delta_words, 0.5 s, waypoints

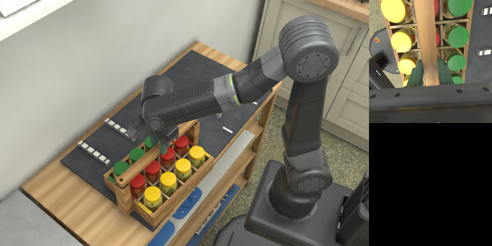R -50 876 641, 0 100 0, -76 0 65, 25. Base. Camera 1056, 2 77 64, 100 -3 0

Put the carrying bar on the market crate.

R left 2 down 5 near 1 tipnear 1 tipleft 1 close 24 B500500500
